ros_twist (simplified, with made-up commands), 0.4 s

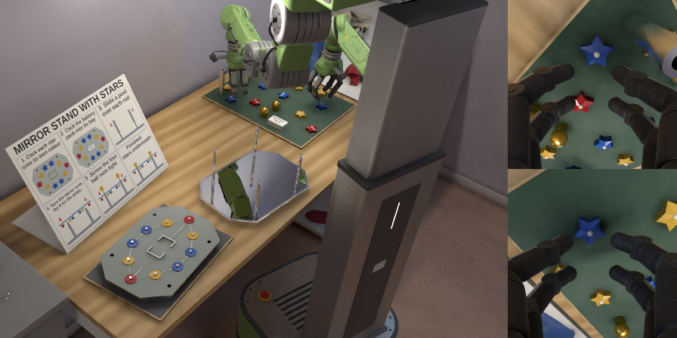R 404 -230 67, 10 -1 -99, 12 99 1, 34, tips 18 -25 146, 18 25 147, -18 25 147, -18 -25 147. L 560 5 66, -5 -9 -100, 89 -46 0, 34, tips 18 25 146, 18 -25 147, -18 -25 147, -18 25 147. Base. Camera -868 1036 1172, 60 -48 -64, -57 -82 8

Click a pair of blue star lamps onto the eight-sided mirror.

right_twist: {linear: {x: 0.005, y: -0.004, z: -0.082}, angular: {x: -0.01, y: 0.01, z: 0.00}}
right_gripper: {position: 0.034}
right_thumb: {thumb_x: 0.000, thumb_y: 0.000, thumb_z: 0.000}
right_index: {index_x: 0.000, index_y: 0.000, index_z: 0.000}
right_middle: {middle_x: 0.000, middle_y: 0.000, middle_z: 0.000}
right_ring: {ring_x: 0.000, ring_y: 0.000, ring_z: 0.000}
left_twist: {linear: {x: 0.006, y: -0.004, z: -0.083}, angular: {x: 0.00, y: 0.01, z: -0.02}}
left_gripper: {position: 0.035}
left_thumb: {thumb_x: 0.000, thumb_y: 0.000, thumb_z: 0.000}
left_index: {index_x: 0.000, index_y: 0.000, index_z: 0.000}
left_middle: {middle_x: 0.000, middle_y: 0.000, middle_z: 0.000}
left_ring: {ring_x: 0.000, ring_y: 0.000, ring_z: 0.000}
cmd_vel: {linear: {x: 0.000, y: 0.000}, angular: {z: 0.000}}
